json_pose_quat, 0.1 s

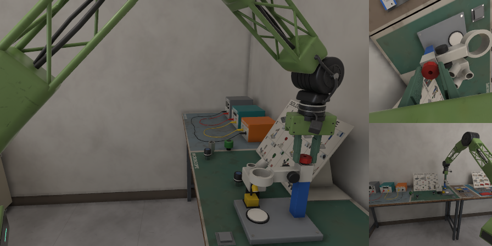R 913 -192 193, 1 0 -100, -81 59 0, 34. Base. Camera 307 -531 498, 51 81 -29, 84 -54 -2
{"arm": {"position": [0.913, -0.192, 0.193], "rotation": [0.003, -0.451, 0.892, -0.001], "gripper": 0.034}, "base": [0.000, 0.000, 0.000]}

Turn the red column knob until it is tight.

{"arm": {"position": [0.911, -0.192, 0.193], "rotation": [0.003, -0.456, 0.890, -0.001], "gripper": 0.022}}
